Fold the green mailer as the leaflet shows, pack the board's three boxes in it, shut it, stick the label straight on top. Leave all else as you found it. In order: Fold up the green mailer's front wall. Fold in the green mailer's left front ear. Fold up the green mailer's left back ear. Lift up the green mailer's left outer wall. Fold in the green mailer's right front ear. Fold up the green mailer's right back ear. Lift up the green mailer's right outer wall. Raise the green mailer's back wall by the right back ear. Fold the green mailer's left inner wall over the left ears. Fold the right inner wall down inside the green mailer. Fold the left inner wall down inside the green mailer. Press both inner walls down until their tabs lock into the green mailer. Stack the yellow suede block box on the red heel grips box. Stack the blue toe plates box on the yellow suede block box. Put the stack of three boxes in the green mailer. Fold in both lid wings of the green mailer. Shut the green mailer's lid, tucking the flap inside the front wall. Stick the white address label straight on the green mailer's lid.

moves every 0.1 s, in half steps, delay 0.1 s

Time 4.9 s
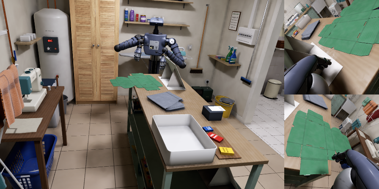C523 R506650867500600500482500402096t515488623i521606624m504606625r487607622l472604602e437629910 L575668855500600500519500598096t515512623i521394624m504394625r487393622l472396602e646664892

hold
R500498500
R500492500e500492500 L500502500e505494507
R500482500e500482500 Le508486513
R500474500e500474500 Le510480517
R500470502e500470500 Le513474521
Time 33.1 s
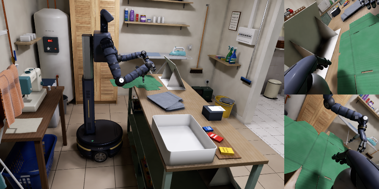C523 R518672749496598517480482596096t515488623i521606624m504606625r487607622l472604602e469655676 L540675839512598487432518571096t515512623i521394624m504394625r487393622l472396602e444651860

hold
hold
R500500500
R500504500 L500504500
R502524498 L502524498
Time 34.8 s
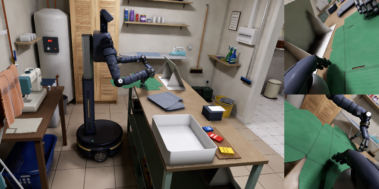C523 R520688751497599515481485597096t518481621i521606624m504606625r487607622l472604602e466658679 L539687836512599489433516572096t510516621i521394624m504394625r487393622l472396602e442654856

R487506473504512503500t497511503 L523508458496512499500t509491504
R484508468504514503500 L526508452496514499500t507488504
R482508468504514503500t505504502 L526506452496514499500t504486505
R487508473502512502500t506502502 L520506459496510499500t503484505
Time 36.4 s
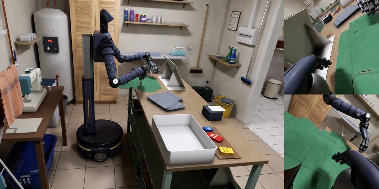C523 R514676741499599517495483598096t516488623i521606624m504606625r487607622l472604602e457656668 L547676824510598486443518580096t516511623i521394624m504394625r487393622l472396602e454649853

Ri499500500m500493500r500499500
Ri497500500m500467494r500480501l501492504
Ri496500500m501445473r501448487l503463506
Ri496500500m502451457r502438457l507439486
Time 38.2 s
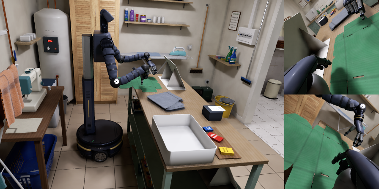C523 R520676744498599514511486598046t516506622i515590625m506544575r490540566l478539560e460657672 L541676817508599488449515585096t515512623i521394624m504394625r487393622l472396602e452651852

R571494543486562509500t500504491i501491487e539512571 L423500403509530504500
R571496543486562511500t500504495i500497494e544506576 L423500405509528506500
R571496543486562511500t500501500i500500501l501500499 L428504410509528506500
R573496543486562509500t501508498i501495498m500500497r500500498l501500498 L448512435506520503500
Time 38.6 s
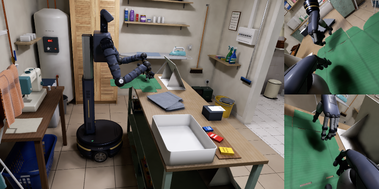C523 R535675753494600505554499584030t516515608i516577608m506544575r490540566l478539560e469659686 L525676797503600494468507595096t515512623i521394624m504394625r487393622l472396602e449655848

R573498543484562509500t499499501i500499498m500500499r499500500l500500499e555480574 L470522464502512502500e490514480
R573498545484562509500t500504499i501494497m500500498r500500499l500500499e570462557 L489518486
R572498547486560509500t500498499i500502500m500500502r500500501l500500501e581446544 L496508497
R569506554486556509500i500502501e580438548
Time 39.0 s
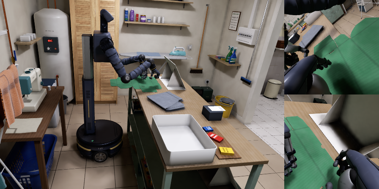C523 R550675762486599498585513551025t516519608i517574606m506544573r490540565l479539559e481655702 L517679787501600496479504598096t515512623i521394624m504394625r487393622l472396602e447657844

R561514563488550508500e568438566
R541520559493532503500e539458563
R517520548
R503514527
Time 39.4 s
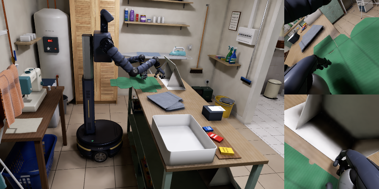C523 R563677774479598496596521518027t516518606i517576607m506544575r490540566l479539560e495642714 L517680787501600496479504598096t515512623i521394624m504394625r487393622l472396602e447657844

hold
hold
hold
R500500502 L500500500
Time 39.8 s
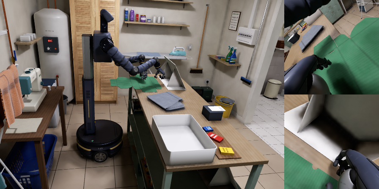C523 R563679777480598496596520517027t516518606i517576607m506544575r490540566l479539560e495642717 L517679787501600496479504598096t515512623i521394624m504394625r487393622l472396602e447657844

hold
hold
R498500500
hold
hold
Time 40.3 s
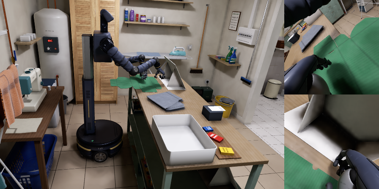C523 R563679778480598496596520518027t516518606i517576607m506544575r490540566l479539560e495642717 L517679787501600496479504598096t515512623i521394624m504394625r487393622l472396602e447657844

R500500500
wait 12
R498510500 L498520500
R496520499 L496538501
R496524501 L496546501
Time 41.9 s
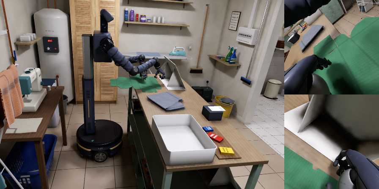C523 R563680778480598496596520518027t516518606i517576607m506544575r490540566l479539560e495642717 L517681787501600496478504598096t515512623i521394624m504394625r487393622l472396602e446657844

R496520501 L498544500
R496512499 L498542500
L498536500
R502502500 L497538504
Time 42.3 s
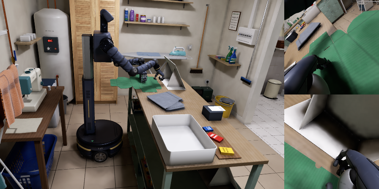C523 R562684778480598496596520518027t516518606i517576607m506544575r490540566l479539560e494644717 L516688787501600496478504598096t516515622i521394624m504394625r487393622l472396602e444658844

hold
L498538508t500495502m500498501
Lt500494502
Lt500493502
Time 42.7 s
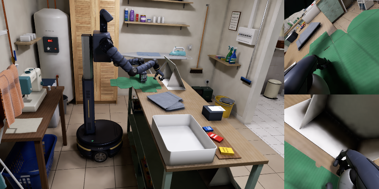C523 R562684778480598496596520518027t516518606i517576607m506544575r490540566l479539560e493644717 L516689786503600496478504598096t515516622i521394624m504395624r487393622l472396602e444659843

Lt500492502m500497502
R507504504
R509506504 Lt500491503
R510506502 Lt500491503
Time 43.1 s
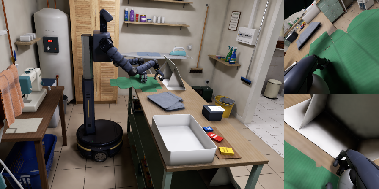C523 R562684778480598496596520518027t516518606i517576607m506544575r490540566l479539560e494644717 L516688787503600497478504598096t515515622i521394624m504394625r487393622l472396602e444659844

Lt500491503
Lt499490502m499497501
hold
R506506501 Lt499489503
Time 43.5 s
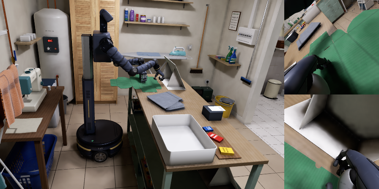C523 R562684778480598496596520518027t516518606i517576607m506544575r490540566l479539560e494643717 L516688787503600496478504597096t515514622i521394624m504394625r487393622l472396602e444659844

R506514501 L499542504t500489503
R504522501 L499544504t500491502
R504524501
R504526501 Lt499492502
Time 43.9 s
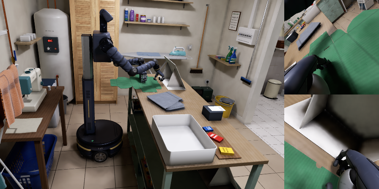C523 R562686778480598497596520518027t516518606i517576607m506544575r490540566l479539560e493644717 L516688787503600496478504597096t515514622i521394624m504394625r487393622l472396602e444659844

R502532500 Lt499493501
R498534500
R492524498
R488512498
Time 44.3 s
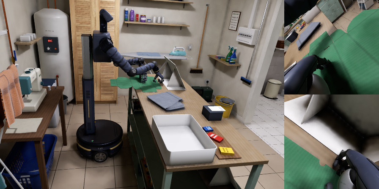C523 R561691778480598496596520518027t516518606i517576607m506544575r490540566l479539560e492645717 L516688787503600497478504598096t515514622i521394624m504393625r487393622l472396602e444658844

R487510495 Lm499499501
R491508496
R494504497
R498502498i500496500 Lt498493501m498499501
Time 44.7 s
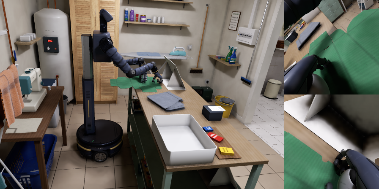C523 R558691777481598497597519518029t516518606i516580607m506544575r490540566l479539560e490648715 L516688787503600497478503598096t516514622i521394624m505393625r487393622l472396602e444658844

R500502498i500494500
Ri500492499
Lm498500501
Ri500490498
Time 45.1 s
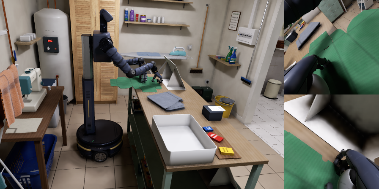C523 R558691777481598497596520518030t516518606i516582609m506544575r490540566l479539560e490648715 L516688787502600497478503598096t516514622i521394624m504393625r487393622l472396602e444658844

Ri500489498 Lt497493502
Ri501488497
Ri501488497 L497544504499500504500m498500502
Ri501488497 Lt497492502
Ri501487497
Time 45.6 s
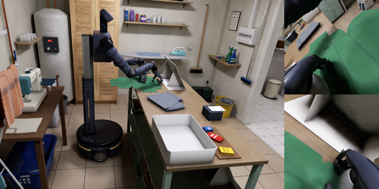C523 R558691777481598497596520518029t516518606i516580608m506544575r490540566l479539560e490647715 L516688787502600497478504598096t515515622i521394624m504394625r487393622l472396602e444659844

R498504498i501487496 Lm497500502
R496498497i502486496
R494490497 Lt497493501
R493484496i502486496
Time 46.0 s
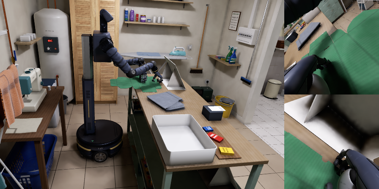C523 R558689777481598497596519518029t516518606i516580608m506544575r490540566l479539560e490647715 L516688787502600497478504598096t515515622i521394624m504393625r487393622l472396602e444659844

R490482498i502485495
R488482498
R486484497i502484495 Lt497492502
R484488497i502484495
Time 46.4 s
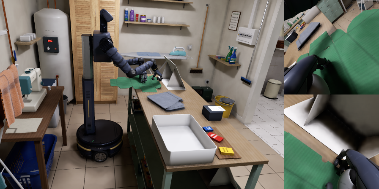C523 R557684777481598497597519518028t516518606i516579608m506544575r490540566l479539560e490647714 L516688787502600497479504598096t515514622i521394624m504393625r487393622l472396602e444659844

R486494497
R503502496i502485496 Lm497500501
R521512496 Lt497492502
R534530492i501490498
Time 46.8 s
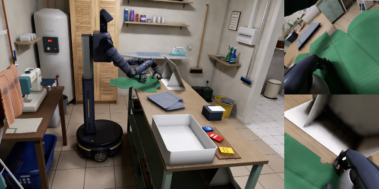C523 R556681776481598497597519518024t516518606i517569605m506544575r490540566l479539560e491647714 L516688787503600496478504598096t514515622i521394624m504394625r487393622l472396602e444659844

R538540491i499506502 Lt498493501
R527548489i498511504
R510546490i498511503
R492532490 Lm499500501
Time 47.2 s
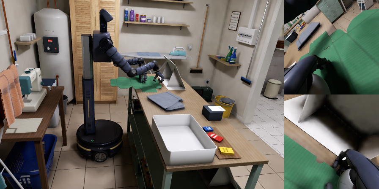C523 R561689774480598496596520518025t516518606i517572607m506544575r490540566l479539560e492646715 L516688787503600497478504598096t514514622i521394624m503393625r487393622l472396602e444659844

R483512495 Lt499493502
R485494495 Lt499492502
R491480496500500502500 Lt499492502m499501502
R487468495m500500499 L501544506t499492502
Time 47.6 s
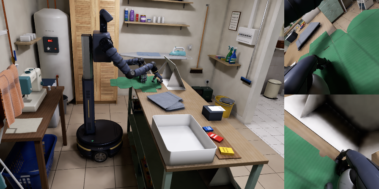C523 R557690773481598497596520518028t516518606i516578608m506544575r490540566l479539560e489649712 L516688787503600497478504598096t514515622i521394624m504394625r487393622l472396602e444659844

R478460496e502500482
R465458493e500502471
R451460490i501495499e501500462 Lt498493501
R439472488i501493499e492506460
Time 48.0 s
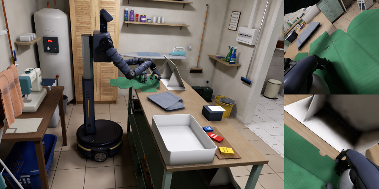C523 R550680771480598496596520518030t516518606i516581608m506544574r490540566l479539560e489649708 L516688787502600497478504598096t515515622i521394624m505393625r487393622l472396602e444659844

R435486487i501492499
R437502488i501493499 Lm497501502
R443516489i501494499
R457522492i500493498 Lm497502502
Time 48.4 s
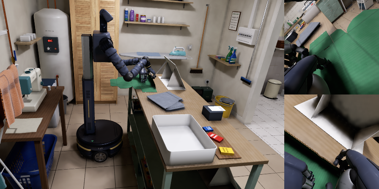C523 R536677769481598497596520518028t516518606i516578608m506544574r490540566l479539560e485652701 L516688787502600497478504598096t515514622i521394624m504393625r487393622l472396602e444658844

R471524494
R486520499
R498510500
R515492499
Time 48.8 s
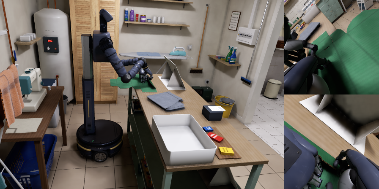C523 R530680767481598497597520517027t516518606i516575607m506544574r490540566l479539560e480655698 L516688787503600497479504598096t515514622i521394624m504393625r487393622l472396602e444658844

R527472497i500497500
R534452490
R536444483 Lm498502502
R539458477500498500500i500502501
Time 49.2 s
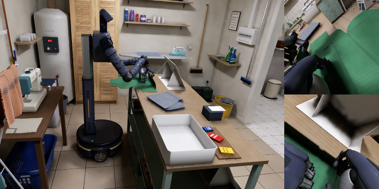C523 R534672766480598496596520517025t516518606i517572607m506544574r490540566l479539560e484652699 L516688787503600497479504598096t515514622i521394624m504393625r487393622l472396602e444658844

R544478472500496500500i499504501
R558486463500494502500
R572482455500494502500 Lm498503502
R565486460
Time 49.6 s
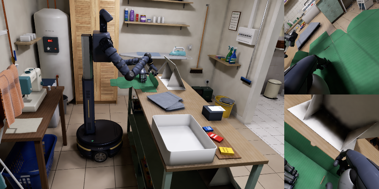C523 R544665758480598496596520521027t516518606i516576608m506544574r490540566l479539560e489648696 L516688787503600497479504598096t514514621i521394624m504393625r487393622l472396602e444659844

R547490470500496500500 Lt499493502
R527496485
Lm498503501
hold
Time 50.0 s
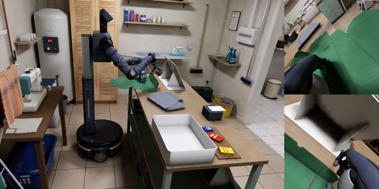C523 R551662753480598495595520523027t516518606i516576608m506544574r490540566l479539560e492644693 L516688787503600496479504598096t515515621i521394624m504394625r487393622l472396602e444659844

hold
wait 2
R507508504
R509510504 Lm499502502
R510508502
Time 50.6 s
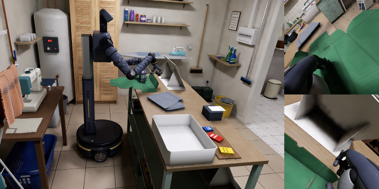C523 R551663753481598495595520523027t516518606i516576608m506544574r490540566l479539560e492644693 L516688787503600497479504598096t515515622i521394624m504394625r487393622l472396602e444659844

hold
Lt499493501
Lm498502503
hold
hold
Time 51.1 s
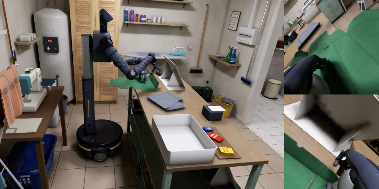C523 R551663753480598495595520523027t516518606i516576608m506544574r490540566l479539560e492644693 L516688787503600497478504598096t515514622i521394624m504393625r487393622l472396602e444658844

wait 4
Lm498503501
hold
hold
hold
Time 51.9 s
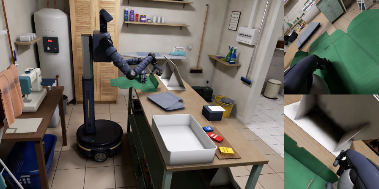C523 R551663753480598495595520523027t516518606i516576608m506544574r490540566l479539560e492644693 L516688787503600497479504598096t515515621i521394624m504393625r487393622l472396602e444658844

hold
hold
Lt500493502
hold
hold
Lm498503502
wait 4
Lm498503503
Lt499493501
Rt500499501i500501502m500500501
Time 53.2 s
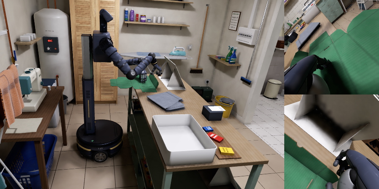C523 R551663753480598495595520523027t516518606i516576608m506544574r490540566l479539560e492644693 L516688787503600497479504598096t515515622i521394624m504394625r487393622l472396602e444658844

Rt501495508i500507510m500501512r500499505l500500501 Lm498503502
Rt503486515i502518516m499511532r499502527l502497513
Rt498477515i503521513m498539546r497528550l499509537
Rt498477508i504516506m498558536r498555548l493541546
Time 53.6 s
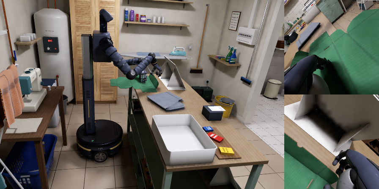C523 R551663753480598495595520523039t518512615i516586619m506545590r490538576l479537564e492644693 L516688787503600497479504598096t515515621i521394624m504393626r487393622l472396602e444658844

Rt498486502i503507501m499541517r499562524l491562528
Ri502505499m500523501r500533505l495549505
Rt500498499m500511499r500516498l499526493
Rr500507499l500511495 Lm498503501
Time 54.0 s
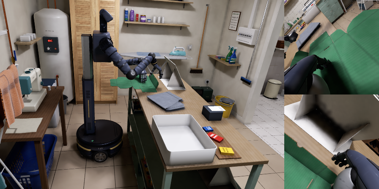C523 R551663753480598495595520523096t516489624i520603625m504599626r488600623l472593607e492644693 L516688787503600497479504598096t515515621i521394624m504393626r487393622l472396602e444658844

Rl500506497
hold
hold
Lm498504502
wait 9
R517508487t499512501i500490501m500494500r500494500l500496502 Lm498504503
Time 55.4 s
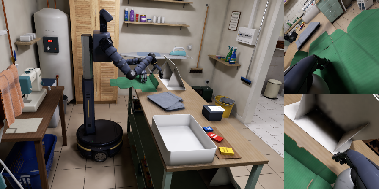C523 R551663753480598495595520523096t516488623i521606624m504606625r488607622l472605602e492644693 L516688787503600497479504598096t515515621i521394624m504393625r487393622l472396602e444658844

R526510470t499518501i500484501m500488500r500488500l501491505
R538512452t500516501i500486501m500488500 Lm498505503
R546514440500502502500t500514500i500488500m500488500r500489500l500494503
R543514447t500513500i500488500m500488500r500489500l500492503
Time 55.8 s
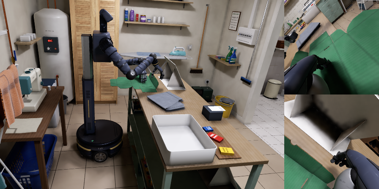C523 R555664747480598495595520523074t515504624i521591625m504596625r488596622l472597606e492643690 L516688787503600497479504598096t515515621i521394624m504393626r487393622l472396602e444658844

R534514462t500505500i500489500m500488500r500489500l500491502
R520528482500504502500t500504500i500495500m500489500r500489500l500489501 Lm498505502
R507546493499508504500t500502500i500497500m500495500r500495500l500494500
R502558500499508504500t500499500m500501500r500495500l500494500e486514497
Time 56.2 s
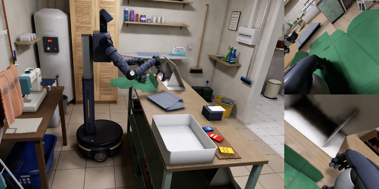C523 R561667738479598495595521521050t515514624i521578626m504581625r488582622l472585609e492642686 L516688787503600496479504598096t515515621i521394624m504393626r487393622l472396602e444659844

R498560502499506504500t500506500i500495500m500499500
R484560497t500502500i501500500m500497500
R469554494t500506500i500497500m500497500 Lm498505501
R459536490t500499500i500502500
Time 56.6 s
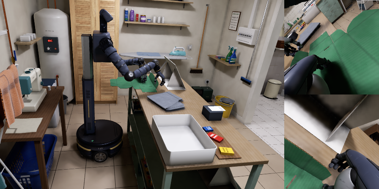C523 R558678738477597496596524517043t515518624i521575626m504578625r488578622l472580609e488646685 L516688787503600496479504598096t515515621i521394624m504394626r487393622l472396602e444659844

R451518492501500496500t500498500
R436508502500500488500
R424502514503498482500
R425498528504494480500
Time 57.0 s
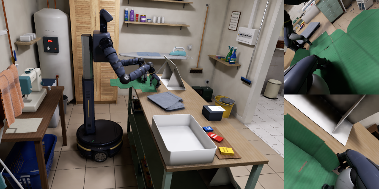C523 R546683737482598496597518517045t515517624i521578626m504577625r488577622l472579609e478651678 L516688787502600497479503598096t515515621i521394624m504394624r487393622l472396602e444659844

R439496543504488480500 Lm498505503
R463496556504482478500
R487498565506476479500i501499500
R511504567508472479500i501499500
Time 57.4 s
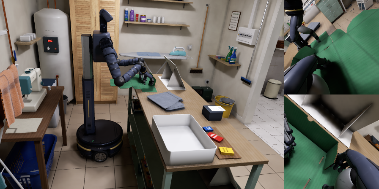C523 R532681745499600499597502525046t515517624i521577626m504577625r488577622l472579609e467655675 L516688787503600497479504598096t515515621i521394624m504394625r487393622l472396602e444659844

R526510564511470478500
R536514554510472480500
R539516540507476483500
R534512525506482491500
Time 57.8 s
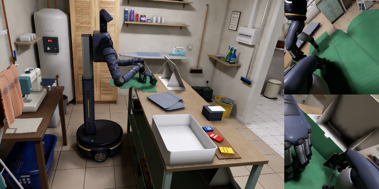C523 R536682758514599507588484544045t515517624i521576625m504577625r488577622l472579609e467656677 L516688787503600497479504598096t515515621i521394624m504394625r487393622l472396602e444659844

R522504511502488498500e518486491
R507478495497490506500
R495448485494490509500
R491426476496488509500
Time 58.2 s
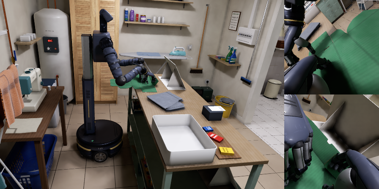C523 R539680761517598510582481553045t515517624i522576625m504576625r488577622l472579609e471653675 L516688787503600497479504598096t515515621i521394624m504394625r487393622l472396602e444658844

R491422472497484506500i499501500
R492446470502478500500
R490474469507472497500 Lm499504503
R482486458512460492500
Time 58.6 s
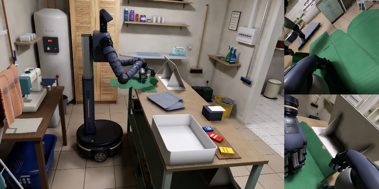C523 R535665755513599510576484563045t515517624i521577625m504577625r488577622l472579609e476646667 L516688787503600497479504598096t515515621i521394624m504394625r487393622l472396602e444658844

R474486446518450489500
R472492446520450490500
R473500452520454492500 Lm498505502
R474510458518456493500e463452448
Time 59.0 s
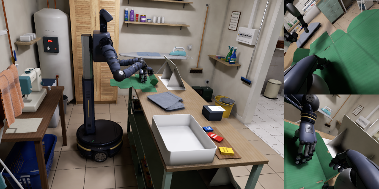C523 R529661746514596526549471582045t515517624i521577625m504577625r488577622l472579609e469632647 L516688787503600496479504598096t515515621i521394624m504394626r487393622l472396602e444659844

R471520460517456495500e454496477 Lm498504501
R469526461519456498500e452526497
R461532462523452498500e458534506
R455540459523446498500
